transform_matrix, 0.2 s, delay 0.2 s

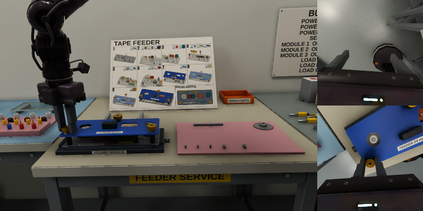R 552 5 67, 0 0 -100, -95 -32 0, 25. L 486 356 157, 0 0 -100, 0 -100 0, 110. Base. Camera -14 278 307, 63 -71 -31, -76 -65 -4
right matrix: 0.315 -0.949 0.002 0.552 -0.949 -0.315 -0.004 0.005 0.004 0.000 -1.000 0.067; gripper: 0.025
left matrix: 1.000 0.000 -0.003 0.486 0.000 -1.000 -0.002 0.356 -0.003 0.002 -1.000 0.157; gripper: 0.110
base: 0.000 0.000 0.000

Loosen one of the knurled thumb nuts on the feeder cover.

right matrix: 0.240 -0.971 0.001 0.552 -0.971 -0.240 -0.004 0.006 0.004 0.000 -1.000 0.069; gripper: 0.040
left matrix: 1.000 0.000 -0.001 0.486 0.000 -1.000 -0.001 0.356 -0.001 0.001 -1.000 0.158
